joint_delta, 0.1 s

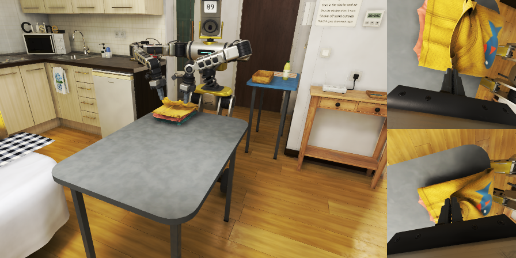R joints 91 52 -101 110 -81 76 -32, 391 -174 118, -12 18 -98, -99 2 13, 4. L joints 102 15 -113 95 -68 62 -20, 397 -10 120, -13 -17 -98, -99 3 13, 3. Torso joints 396. Base. Camera 1613 557 545, -84 -35 -41, -40 92 2

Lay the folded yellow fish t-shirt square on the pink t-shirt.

R491478503449526514470502 L477488510441528531449502 B500500500
